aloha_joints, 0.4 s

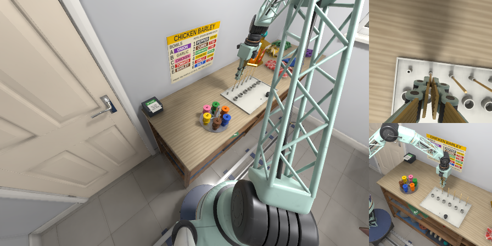R joints 18 47 82 0 51 -53, 889 -280 151, 0 0 -100, 57 -82 0, 4. Torso joints 166. Base. Camera 53 205 735, 58 -4 -81, -7 -100 0
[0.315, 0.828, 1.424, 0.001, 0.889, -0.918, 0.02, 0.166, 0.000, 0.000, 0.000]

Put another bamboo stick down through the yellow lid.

[0.308, 0.761, 1.433, 0.001, 0.946, -0.911, 0.00, 0.166, 0.000, 0.000, 0.000]
